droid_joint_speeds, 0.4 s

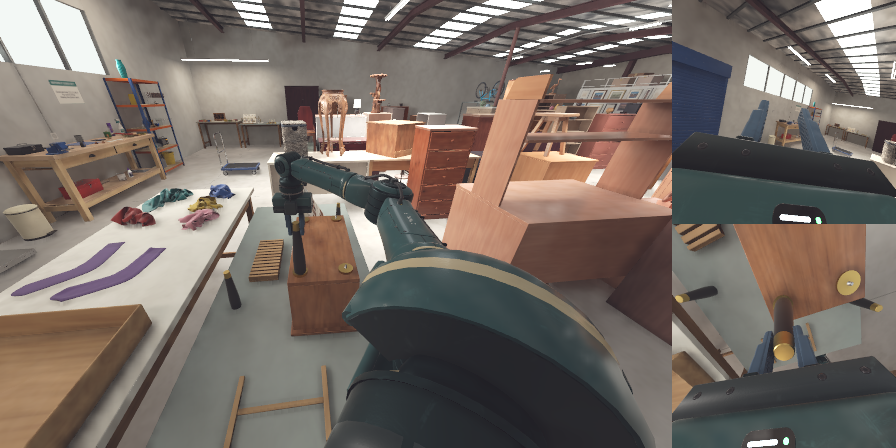R joints 86 65 -78 61 84 -97 56, 491 -550 423, -1 -1 -100, -87 -49 1, 26. L joints 75 68 -54 128 -9 -50 85, 521 259 784, 89 -9 46, -10 -100 0, 42. Torso joints 488. Base. Head -60 29. Camera 75 -79 783, 44 -76 -48, -87 -50 0

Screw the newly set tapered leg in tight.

[-0.02, -0.01, 0.04, -0.02, -0.02, -0.03, -0.51, 1.00, 0.00, 0.00, 0.00, 0.00, 0.00, 0.00, 0.00, 0.62, 0.000, 0.000, 0.000, 0.000, 0.00, 0.00]
